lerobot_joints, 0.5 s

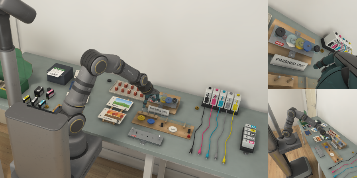R joints 29 21 0 110 -17 13 22, 485 -239 124, 0 0 -100, 81 -59 0, 60, tips 13 -10 103, 13 88 104, 5 37 63. Torso joints 534. Base. Camera -894 -551 1166, 79 24 -56, 33 -94 7
{"j1.pos": 29.0, "j2.pos": 20.6, "j3.pos": -0.4, "j4.pos": 110.1, "j5.pos": -17.0, "j6.pos": 13.2, "j7.pos": 21.9, "grip.pos": 74, "thumb_x.pos": 12.8, "thumb_y.pos": -9.9, "thumb_z.pos": 103.4, "index_x.pos": 13.3, "index_y.pos": 87.9, "index_z.pos": 104.2, "middle_x.pos": 5.3, "middle_y.pos": 36.7, "middle_z.pos": 62.7, "t1.pos": 534.4, "forward.pos": 0.0, "left.pos": 0.0, "turn_left.pos": 0.0}

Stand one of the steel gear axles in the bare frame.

{"j1.pos": 26.1, "j2.pos": 31.4, "j3.pos": -4.0, "j4.pos": 105.1, "j5.pos": -18.0, "j6.pos": 7.2, "j7.pos": 24.2, "grip.pos": 35, "thumb_x.pos": 13.0, "thumb_y.pos": 12.8, "thumb_z.pos": 90.6, "index_x.pos": 13.7, "index_y.pos": 63.7, "index_z.pos": 91.5, "middle_x.pos": 5.3, "middle_y.pos": 37.0, "middle_z.pos": 62.6, "t1.pos": 534.4, "forward.pos": -0.1, "left.pos": 0.1, "turn_left.pos": 0.0}
